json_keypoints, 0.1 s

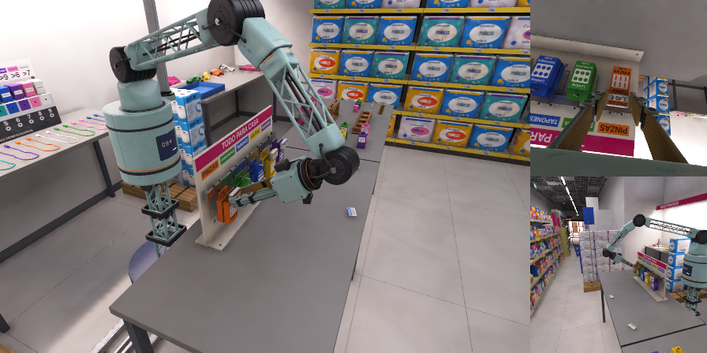R 671 -285 1047, -86 1 -51, -1 -100 -1, 53. Base. Camera 1068 -979 1574, -36 79 -50, 91 41 -1
{"arm": {"points": [774.5, -286.3, 1107.8, 671.5, -248.9, 1046.9, 670.9, -321.5, 1046.5]}, "base": [0.0, 0.0, 0.000]}

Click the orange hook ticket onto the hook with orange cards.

{"arm": {"points": [776.9, -286.3, 1107.9, 674.0, -239.3, 1047.1, 673.3, -331.1, 1046.5]}}
